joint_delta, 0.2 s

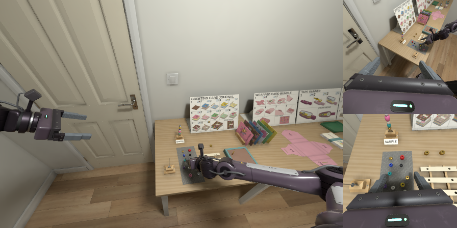R joints 42 61 -84 114 -9 -50 -88, 491 -200 74, 65 3 -76, 6 -100 0, 78. L joints 53 86 -34 110 -62 32 -116, 497 277 419, 39 -68 -62, -88 -47 -5, 110. Torso joints 812. Base. Camera 139 -11 735, 77 -11 -63, -14 -99 0

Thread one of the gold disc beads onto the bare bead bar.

R500501500503501499500508 B500500500
